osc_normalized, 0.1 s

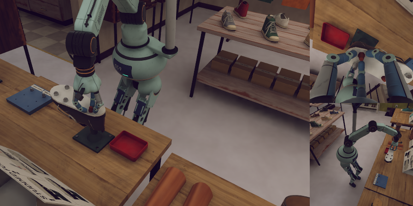R 523 303 975, -1 0 -100, 10 -100 -1, 26, tips 0 -21 147, 19 11 147, -18 11 146. Base. Camera 946 901 1561, -64 -47 -61, -63 77 6

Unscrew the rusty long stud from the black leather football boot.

[0.001, 0.001, -0.010, 0.000, 0.000, 0.000, 0.62, 0.000, 0.000, 0.000, 0.000, 0.000, 0.000, 0.000, 0.000, 0.000, 0.000, 0.000, 0.000]
